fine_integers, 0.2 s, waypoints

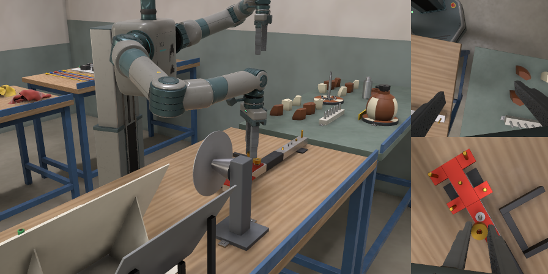R 551 -263 106, -1 0 -100, -54 84 0, 29. L 447 377 369, 0 0 -100, 0 100 0, 128. Base. Camera 830 -1604 648, -30 89 -33, 95 31 -1
55105,-26314,10576,8903,-30049,-10,2851,44743,37746,36936,5,-31387,4,12800,0,0,0

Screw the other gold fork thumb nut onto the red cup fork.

55179,-26182,10085,9063,-30047,-32,0,44645,37639,37013,4,-31395,2,12800,-2,-18,2
